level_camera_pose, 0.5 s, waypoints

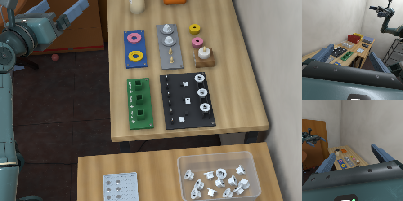R -209 666 873, 50 7 86, 81 -37 -45, 110. L -302 825 1312, 55 7 -83, -83 11 -54, 110. Base. Camera 1946, -2 75 67, 100 3 0
R448666468550507586581463455110 L425706578555507417417511446110 B500500500

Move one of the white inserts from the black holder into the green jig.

B509492477
